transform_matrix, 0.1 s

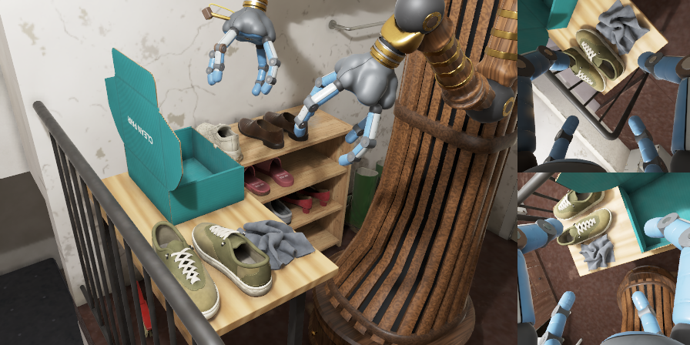R 578 -138 373, 40 25 -88, -83 -31 -46, 145, tips 0 -82 179, 82 0 179, 0 82 179, -82 0 179. L 547 180 361, 34 -34 -88, -94 -2 -35, 125, tips 0 73 179, 72 0 179, 0 -72 179, -72 0 179. Base. Camera 1120 840 777, -45 -73 -51, -85 52 1
right matrix: 0.393 -0.829 0.398 0.578 -0.916 -0.314 0.250 -0.138 -0.082 -0.463 -0.883 0.373; gripper: 0.145; thumb: 0.000 -0.082 0.179; index: 0.082 0.000 0.179; middle: 0.000 0.082 0.179; ring: -0.082 0.000 0.179
left matrix: -0.104 -0.936 0.337 0.547 -0.941 -0.017 -0.338 0.180 0.322 -0.352 -0.879 0.361; gripper: 0.125; thumb: 0.000 0.073 0.179; index: 0.072 0.000 0.179; middle: 0.000 -0.072 0.179; ring: -0.072 0.000 0.179
base: 0.000 0.000 0.000

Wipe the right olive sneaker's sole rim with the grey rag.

right matrix: 0.394 -0.828 0.399 0.578 -0.916 -0.315 0.251 -0.137 -0.082 -0.464 -0.882 0.373; index: 0.082 0.000 0.178; middle: 0.000 0.082 0.178; ring: -0.082 0.000 0.178
left matrix: -0.232 -0.914 0.333 0.559 -0.932 0.111 -0.344 0.157 0.277 -0.390 -0.878 0.370; thumb: 0.000 0.072 0.179
